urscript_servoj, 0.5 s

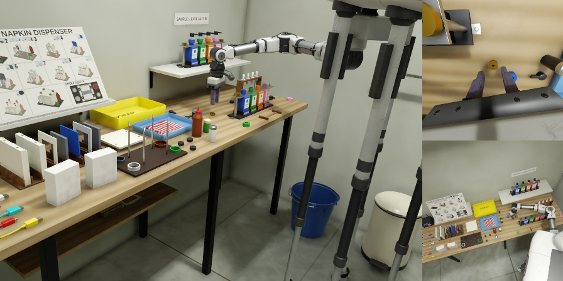R joints -8 91 -100 89 92 -80 50, 579 442 76, -1 0 -100, -73 68 1, 37. Torso joints 658. Base. Camera -1061 1085 581, 86 -34 -38, -33 -94 8
servoj([-0.1431, 1.5914, -1.7421, 1.5590, 1.6057, -1.3993, 0.8781])
rq_move(170)
set_torso([0.658])
set_base([0.000, 0.000, 0.0000])

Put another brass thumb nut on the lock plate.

servoj([-0.1554, 1.5565, -1.7669, 1.5377, 1.5685, -1.3688, 0.8164])
set_torso([0.656])
set_base([0.000, 0.000, -0.0004])
